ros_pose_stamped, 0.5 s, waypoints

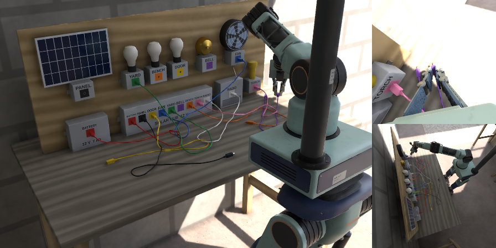R 602 -493 42, 35 -37 -86, -73 -68 -1, 11. Base. Camera -566 803 684, 75 -50 -43, -56 -83 -3
pose: {position: {x: 0.6017, y: -0.4932, z: 0.0420}, orientation: {x: 0.884, y: -0.387, z: 0.241, w: 0.101}}
gripper: {position: 0.0107}
base: {forward: 0.0000, left: 0.0000, turn_left: 0.000}

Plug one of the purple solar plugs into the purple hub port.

pose: {position: {x: 0.5484, y: -0.4586, z: 0.1672}, orientation: {x: 0.901, y: -0.349, z: 0.242, w: 0.088}}
gripper: {position: 0.0000}
base: {forward: 0.0002, left: 0.0001, turn_left: -0.001}
